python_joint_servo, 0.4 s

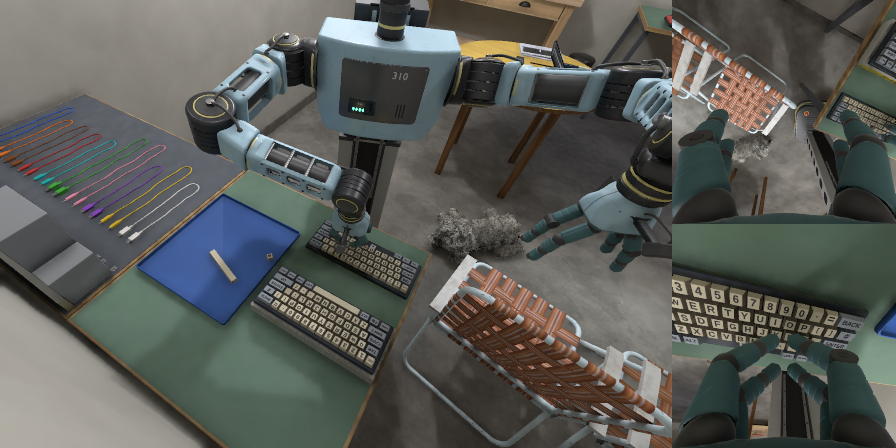R joints 85 25 -99 104 -82 80 -4, 356 -24 72, -25 4 -97, -16 -99 0, 7, tips 18 -12 130, 19 11 130, -19 11 130, -19 -11 130. L joints 120 58 -103 86 -75 103 -62, 497 341 298, 0 0 -100, 0 -100 0, 112, tips 19 66 131, 19 -66 131, -19 -66 131, -19 66 131. Torso joints 700. Base. Camera 834 -34 688, -64 -4 -77, -13 99 6
right.servo_j([1.487, 0.429, -1.733, 1.809, -1.432, 1.403, -0.062])
right.gripper.move(0.007)
right.move_thumb(0.018, -0.012, 0.130)
right.move_index(0.019, 0.011, 0.130)
right.move_middle(-0.019, 0.011, 0.130)
right.move_ring(-0.019, -0.011, 0.130)
left.servo_j([2.086, 1.010, -1.804, 1.502, -1.315, 1.794, -1.082])
left.gripper.move(0.112)
left.move_thumb(0.019, 0.066, 0.131)
left.move_index(0.019, -0.066, 0.131)
left.move_middle(-0.019, -0.066, 0.131)
left.move_ring(-0.019, 0.066, 0.131)
torso.move(0.700)
base.move(0.000, 0.000, 0.000)

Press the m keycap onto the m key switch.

right.servo_j([1.567, 0.770, -1.809, 1.887, -1.462, 1.525, -0.786])
right.gripper.move(0.016)
right.move_thumb(0.019, -0.016, 0.131)
right.move_index(0.019, 0.015, 0.131)
right.move_middle(-0.019, 0.016, 0.131)
right.move_ring(-0.019, -0.017, 0.131)
left.servo_j([2.094, 1.004, -1.799, 1.490, -1.311, 1.807, -1.086])
torso.move(0.694)
